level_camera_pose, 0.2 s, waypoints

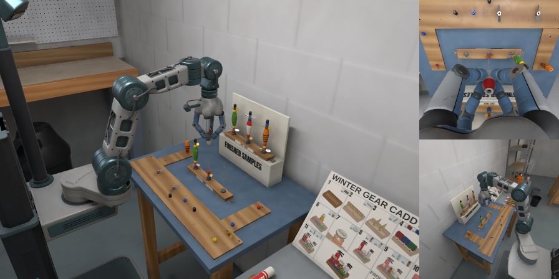R 3 555 1073, 0 100 0, 17 0 99, 16, tips 0 -18 157, 18 0 157, 0 17 158, -18 0 157. Base. Camera 784, 0 47 88, 100 -1 0
R501639518500600500517500599016t500500500i500500500m500500500r500500500 B500500500

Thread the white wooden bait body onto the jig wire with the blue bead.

R501639518500600500517500599002t500507497i488500494m500487493r511500494
